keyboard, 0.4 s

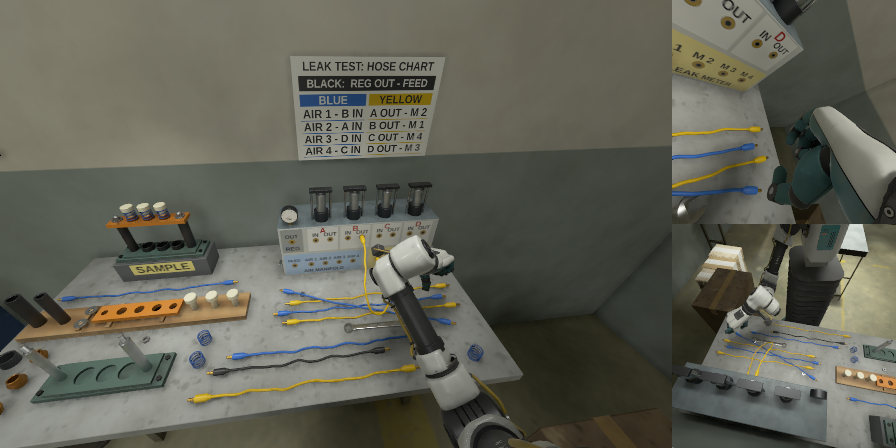R 271 511 478, 32 95 1, 55 -19 81, 18, tips 17 23 106, 17 70 107, 7 44 74, -10 40 66, -21 40 59. Base. Head -22 33. Camera 1498, 0 56 83, 100 0 0

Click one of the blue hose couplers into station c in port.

> d14 f60 s21 k13 q15 l9 x1
